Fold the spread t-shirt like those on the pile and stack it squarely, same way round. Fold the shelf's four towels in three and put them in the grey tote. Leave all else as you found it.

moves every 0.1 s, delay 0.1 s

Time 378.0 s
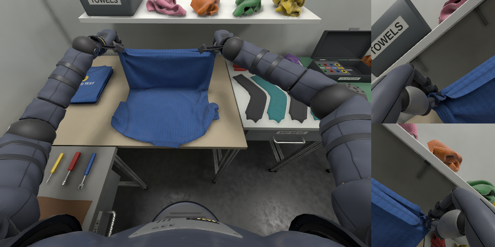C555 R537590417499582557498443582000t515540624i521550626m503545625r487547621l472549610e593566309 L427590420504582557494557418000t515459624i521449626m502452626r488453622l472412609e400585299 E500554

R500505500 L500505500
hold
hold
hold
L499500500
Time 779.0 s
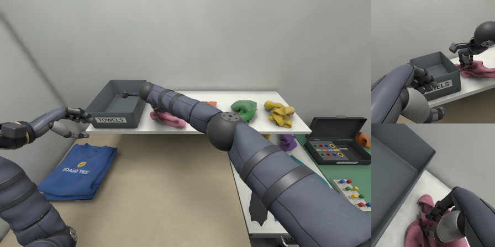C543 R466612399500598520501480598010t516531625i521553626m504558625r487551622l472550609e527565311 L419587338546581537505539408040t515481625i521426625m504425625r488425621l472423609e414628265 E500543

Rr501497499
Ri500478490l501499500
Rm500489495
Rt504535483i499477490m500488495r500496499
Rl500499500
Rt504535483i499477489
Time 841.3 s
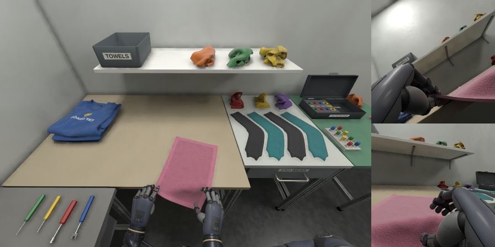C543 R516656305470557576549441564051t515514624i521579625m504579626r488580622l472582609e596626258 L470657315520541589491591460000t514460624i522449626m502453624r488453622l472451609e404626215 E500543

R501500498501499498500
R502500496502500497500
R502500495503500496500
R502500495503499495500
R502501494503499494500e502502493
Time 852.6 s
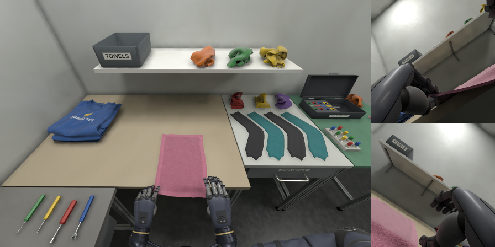C543 R523647309486544589493410543060t515509624i521584625m504584625r487585622l473587609e607618259 L470659315511541591495591460000t514460624i522449626m502453624r488453622l472451609e410628213 E500543

R502524482504499501500e491510491
R502527491503500500500e489510494
R501524496502500500500e490508496
R500517498e492506498
R500509499
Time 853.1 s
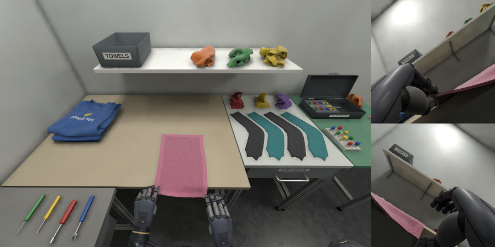C543 R524659299483536592493407535060t515509624i521584625m504584625r487585622l473587609e602623255 L470659315511541591495591460000t514460624i522449626m502453624r488453622l472451609e410628213 E500543

hold
hold
hold
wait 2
R500502503
R499503506
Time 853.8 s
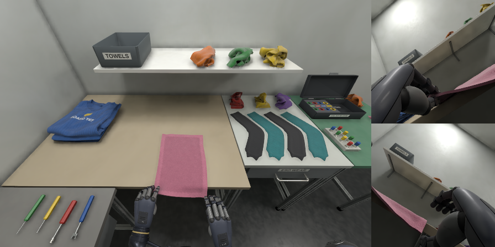C543 R524662299483536592493407536060t515509624i521584625m504584625r487585622l473587609e601624255 L470659315511541591495591460000t514460624i522449626m502453624r488453622l472451609e410628213 E500543

R498504510
R497504514
R496502518
R497501520
R498501519
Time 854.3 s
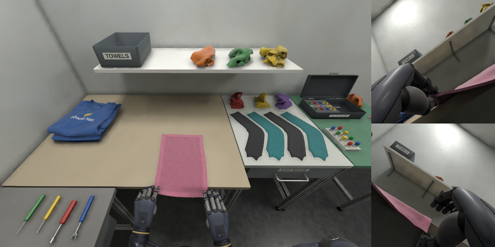C543 R523664307483536592493407536060t515509624i521584625m504584625r487585622l473587609e599624257 L470659315511541591495591460000t514460624i522449626m502453624r488453622l472451609e410628213 E500543

R499500517
R499500513
R500500509
hold
hold
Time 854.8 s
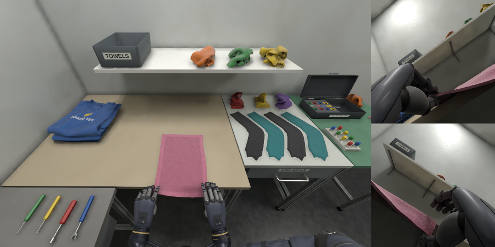C543 R523664314483536592493407536060t515509624i521584625m504584625r487585622l473587609e598624260 L470659315511541591495591460000t514460624i522449626m502453624r488453622l472451609e410628213 E500543

hold
hold
hold
R499500499
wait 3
R500499500t500506500i500495500m500495500r500495500l500495500
R500499499
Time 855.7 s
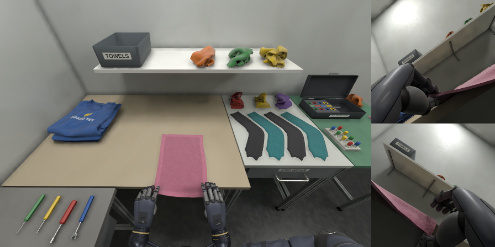C543 R522664314483536592493407536060t515509624i521584625m504584626r487585622l473587609e598624260 L470659315511541591495591460000t514460624i522449626m502453624r488453622l472451609e410628213 E500543

R500499498i500495500m500495500r500495500
Rt500504500i500495500m500495500r500495500l500496500
R501499499t500504500i500495500m500495500r500495500l500496500
R501499499i500495500m500495500r500495500l500496500
R500499498t500504500i500495500m500494500r500495500l500496500
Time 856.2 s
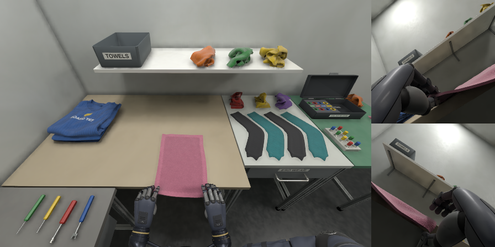C543 R522663313483536592493407536046t515516624i521577625m504576626r488577622l473579609e599624260 L470659315511541591495591460000t514460624i522449626m502453624r488453622l472451609e410628213 E500543

Rt500504500i500495500m500495500r500495500l500496500
R500499498t500504500i500495500m500494500r500495500l500496500
Rt500504500i500495500m500494500r500495500l500496500
R500499499t500504500i500495500m500494500r500495500l500496500
R500499499t500504500i500495500m500494500r500495500l500495500
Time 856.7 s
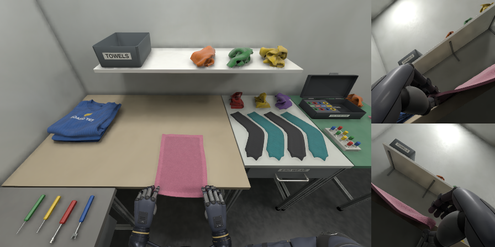C543 R522663312483536592493407536032t515522624i521569625m504568626r488570622l473573609e599624259 L470659315511541591495591460000t514460624i522449626m502453624r488453622l472451609e410628213 E500543

R501499498t500504500i500495500m500494500r500495500l500495500
Rt500504500i500495500m500494500r500495500l500495500
R500499499t500504500i500495500m500494500r500495500l500495500
R499499499t500504500i500495500m500494500r500495500l500495500
R500499498t500505500i500495500m500494500r500495500l500495500
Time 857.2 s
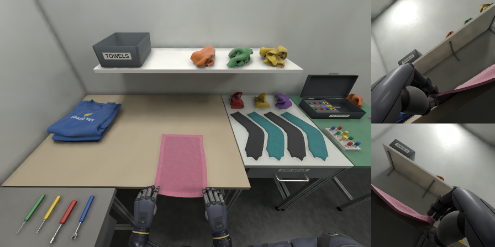C543 R523662311483536592493407536017t515528624i521561625m504558626r488561622l472565609e599624259 L470659315511541591495591460000t514460624i522449626m502453624r488453622l472451609e410628213 E500543

Rt500505500i500495500m500494499r500495500l500495500
Rt500505500i500495500m500494499r500495500l500494500
Rt500505500i500495500m500494500r500495500l500494500
Rt500505500i500494500m500495500r500495500l500494500
Rt500506500i500494499m500496500r500495500l500494500
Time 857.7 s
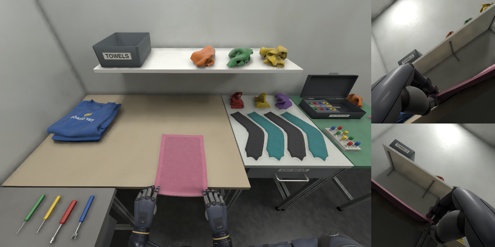C543 R523662311483536592493407536004t515533625i521554626m504550626r487554622l472557609e599624259 L470659315511541591495591460000t514460624i522449626m502453624r488453622l472451609e410628213 E500543

Rt500507499i500493498r500495500l500494500
Rr500495500l500495500
Rt502516495i499491497m501493497
R500499500t503529488i498484493m501490494
R500494500498501500500t505538481i497479490m502487493 L500497500499501500500
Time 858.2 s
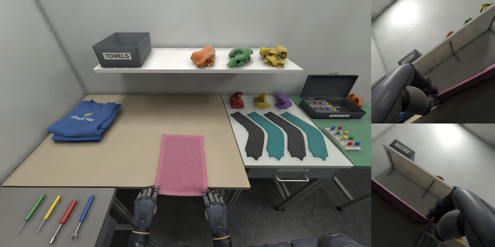C543 R523662311483536592493407536000t515535625i521551626m504549627r487547622l472550610e599624259 L470659315511541591495591460000t514460624i522449626m502453624r488453622l472451609e410628213 E500543

R500487501496502499500i498479490e507494504 L500493500497502500500
R499479502492502499500i498478490 L499488501495504501500
R499474504489502498500m503491495 L499483503493505501500
R500470508487501497500t504536482 L499477507489504502500e498493485
R501471512486499497500 L500475510486503503500
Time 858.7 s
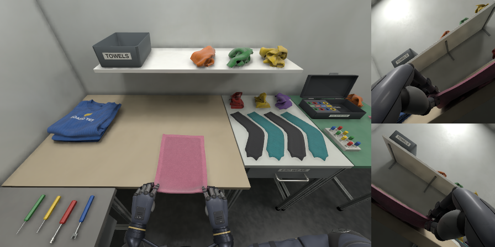C543 R523653312487549586493413549000t516536625i522551626m503545625r487547622l472549610e604620260 L470653316515549586491587452000t514460624i522449626m502453624r488453622l472451609e406625211 E500543

R501478512487498498500 L500479510487502502500
R501485511490498499500 L500482509491502501500
R500488511492498499500 L499485510492501502500
R499487513491498498500 L500484513491501502500
R500485517487498497500e507483516 L500484518488502502500
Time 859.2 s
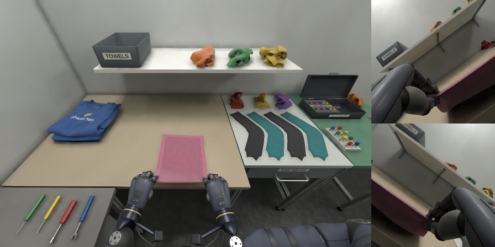C543 R523644318487565575489424564000t516536625i522551626m503545625r487547622l472549610e611613264 L470644320516565574486576436000t514460624i522449626m502453625r488453622l472451609e414626203 E500543

R500485521485497496500e507479520 L500487521485503504500
R499487524484497497500e505479521 L500490523483503504500
R501491525484497497500e503479521 L501492524483503504500
R501495525484498496500 L501496524483503504500
R500499526484498496500 L501499526483502504500
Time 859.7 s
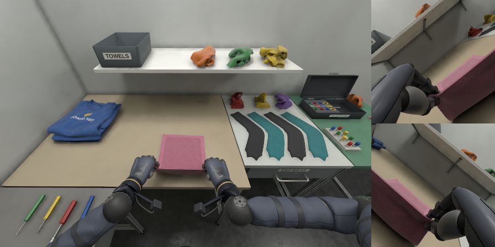C543 R523638329488585552480447582000t516536625i522550626m503545625r487547622l472549610e614602273 L471638332514585552478553418000t513459624i522449626m502453625r488453622l472451609e396623235 E500543

R499502527484498496500 L500502528484502504500
R500504528484498496500 L501504529484502504500
R500506528484499496500 L501506529484502504500
R500509529483499496500e488483524 L501509529484502505500
R500517529483498495500e485485524 L501516529484502505500
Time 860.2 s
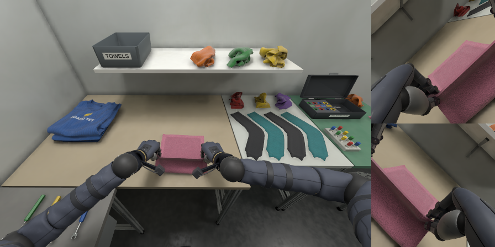C543 R523640342493596527475472593000t516536625i522550626m503545625r487547622l472549610e611594285 L471640345508596526472528408000t513459624i522449626m502452625r488453622l472451609e397619262 E500543

R500523527485498495500e482491521 L501522527485501504500
R499526523486499496500 L501526523486500504500
R500524517489500497500 L501525517489500504500
R500521511492500498500 L500520512492500503500
R500515506495500499500 L500514507495500501500
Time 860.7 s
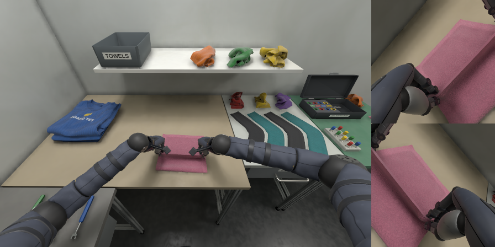C543 R523653355501600499472501596000t515536625i522550626m503545625r487547622l472549610e602589295 L471653357499600498469498405000t513459624i522449626m502452625r488453622l472451609e407616278 E500543

hold
L500501500
R500500499
hold
hold
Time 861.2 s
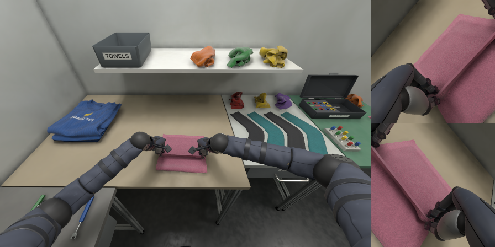C543 R523655356501600496472504596000t515536625i522550626m503545625r487547622l472549610e600590297 L471655359499600495469495405000t513459624i522449626m502452625r488453622l472451609e409616280 E500543

R500502501499500499500t504535483i497481491m502494495r500501500l500501500 L500501501t506468483i497520490m503508495r500499500l500499500
R501503502t502521491i499492496m501502498r499508501l500505500 L500502502501501501500t504482492i498508496m502500499r500496500l499494501
R501502503t500500498i499509499m500515501r499515501l499513501 L500502502t502503499i499492500m500489500r500486501l499487501
R500501503t499490500i499515500m501520501r499521501l500519500 L500501502t501515501i499485500m500486500r500482501l500479500
R500500503t499487500i498517500m501518500r501513499 L500500503t502518501i499484500m500487499r500487500l501485499
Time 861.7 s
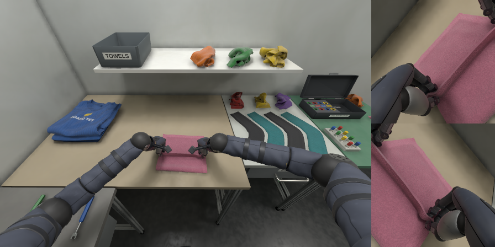C543 R524656357502600495472506596001t515538623i522555626m503553625r487557623l471557610e599590297 L471656359498600496468496405000t514458623i521444626m503447625r488445622l471443610e409617280 E500543

R500499503t500487501i499513500m501512500r501508499l501508499 L500498504t501516501i500488499m501486500r500492499l501492499
R500497504t500495500i500504499m501504500l501503499 L500497504t500506500i500496499m500493500r500495499l501498499
R500495506 L500496505t500501500m500496501
R501492507501501500500t500501500i501498500l500501500 L500493506500499500500t500498500r500498500l500499500
R500490507 L500489507
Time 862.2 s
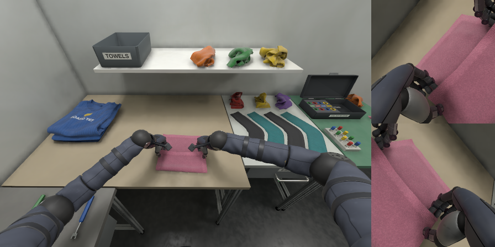C543 R524655359502600495472505596028t515525624i521568625m504568625r487568622l473569609e599590298 L471655362498600496468496405028t515475624i521432625m504432625r488432621l473431609e410616281 E500543

R500490507501502500500 L501489508501499499500m500501500
R501491509501502500500 L501491509
R501489513502503501500 L502490514502500500500
R501487518502504501500e496492506 L502488520503500500500
R502490523502504500500 L502490525502499499500
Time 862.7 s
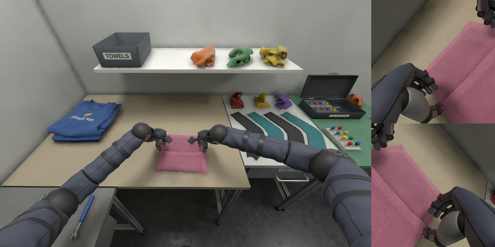C543 R524649365501600498477503597027t515526624i521567625m504568625r487568622l472570609e598588299 L472649368499600498469498405026t515474624i521432625m504433625r488432621l472430609e412614285 E500543

R502494526502504500500 L501494528502499499500
R502499528501504500500 L501498530
R502502528501503500500 L501502531
R502505527500503500500 L500505529
R502507524 L500507525
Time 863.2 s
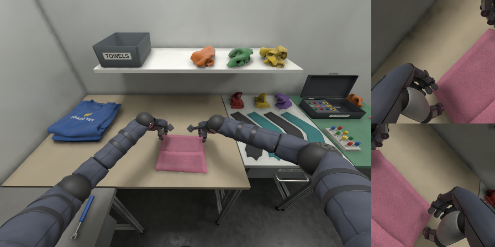C543 R525648378501600499483501598027t515526624i521567625m504568625r487568622l472570609e592586304 L473647382500600500470500405026t515474624i521432625m504433625r488432621l472430609e419609294 E500543

R501507518501502500500 L500506518
R501505512 L500505512
R501503505 L500503506
R500501501
R500500500500500500500
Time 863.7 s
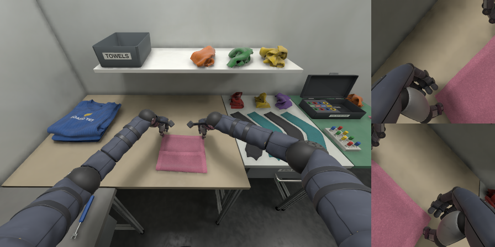C543 R526651387501600500486500599027t515526624i521567625m504568625r487568622l472570609e585587306 L473651391500600500470500405026t515474624i521432625m504433625r488432621l472430609e425606298 E500543

hold
hold
R500502502 L500502501
R500506504 L500505503
R499511506 L500510505
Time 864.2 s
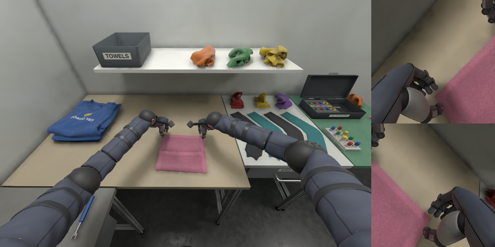C543 R526651388501600500486500599027t515526624i521567625m504568625r487568622l472570609e585587306 L473651392500600501470501405026t515474624i521432625m504433625r488432621l472430609e425607298 E500543

R499514507e491502502 L499514505
R499515505 L499515504
R500514502 L500515502
R500512500 L501512500
R500508500 L500509499
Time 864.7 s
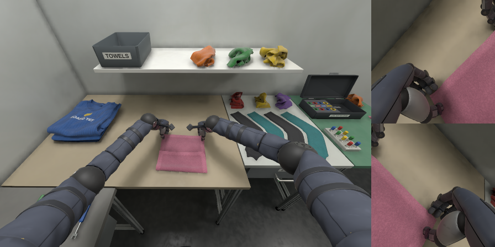C543 R526659390501600499486501599027t515526624i521567625m504568625r487568622l472570609e581589307 L473658393500600500470500405026t515474624i521432625m504433625r488432621l472430609e429607299 E500543

hold
R500503499
Ri499500500 Lt500501500
Li500501500
R501503500t501503500i500497500m500496500r500495500l500496500 Lt500497500i500502500m500504500r500504500l500504500
Rt501504500i500496500m500495500l500495500 Li500503500m500505500l500505500
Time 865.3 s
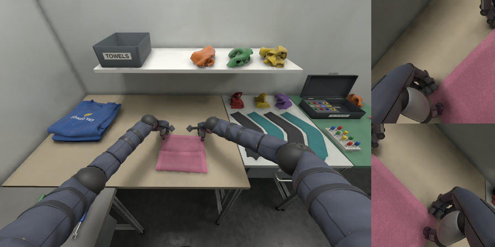C543 R525660390500600500485500599026t514526624i521567625m504568625r487568622l472570609e580590307 L473659394500600501470501405026t515473624i521433625m504433625r488432621l472430609e429607299 E500543

Rm500495500r500494500l500495500 Li500503500r500505500l500505500
Rt500504500i500496500m500495500r500494500l500495500 Lt500496500i500503500m500505500r500505500l500505500
Rt500504500i500496500m500495500r500494500l500495500 Li500503500m500505500l500505500
Ri500496500m500495500r500494500l500495500 Lt500496500i500503500m500505500r500505500l500505500
Rt500504500i500496500m500495500r500494500l500495500 Lt500496500i500503500m500505500r500505500l501505500
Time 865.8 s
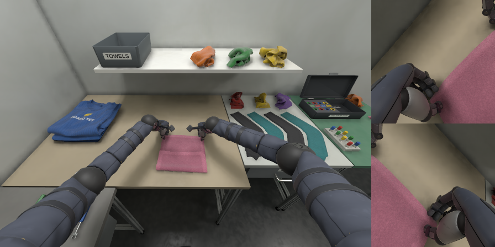C543 R526659390500600500485500599017t515530624i521562625m504561626r487559622l472562609e580590307 L473659394500600501470501405017t515470624i521437625m504440625r488439621l472437609e429607299 E500543

Rt500505500i500496500m500494500r500494500l500495500 Lt500496500i500503500m500505500r500505500l501505500
Rt500505500i500496500m500494500r500494500l500495500 Lt500496500i500503500m500505500r500505500l500505500
Rt500506499i500496500m500494499r500494500l501494500 Lt500495500i500504500m500505500r500505500l500505500
Rt500507499i500496500m500494499r500495500l501494500 Lt500495500m500505500r500505500l500505500
Ri500496500m500494499l501494500 Lt500495500i500504500m500506500r500505500l500505500
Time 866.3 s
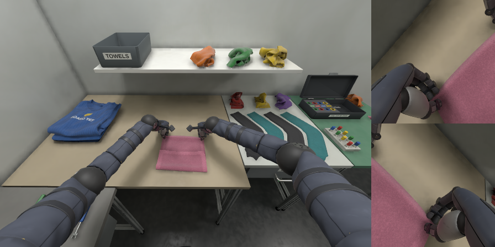C543 R525659390500600500485500599005t515534625i521555625m504553626r487550622l472554609e580590307 L473659394500600501470501405005t515465625i521442625m504447626r488447622l472446609e429607299 E500543

Rt500506500i500496500m500495500 Lt500494499i500504500m500506499r500505500l500505500
Rt500502500i500495500 Lt500493499i500504500m500505499r500504500
Rt500502499i500495499m500496499 Lt500497499i500505500
Ri500494499 L499504500i500505500m500503499
Rt501519494i499493497m500494497 Li500506499
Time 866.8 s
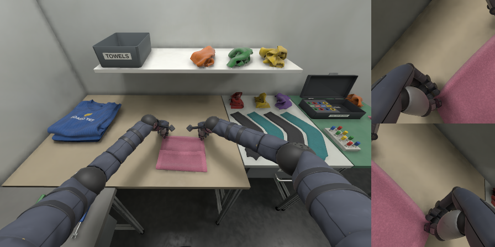C543 R525659391500600500485500599002t515534626i521551626m504550627r487547622l473549609e580590307 L473659394500600501470501405002t515464625i521445626m503450627r488453622l472451609e429607299 E500543

Rt503532488i499487494m501491495 Li500507498
Rt505541481i498482491m501489494 Lt501491498i500504498m501504498
Rm502489493 Lt502480493i499509496m501507496
Ri496482491 Lt504468487i498515494m502510495
Rm503491495 Lt505462481i498518491m502512493
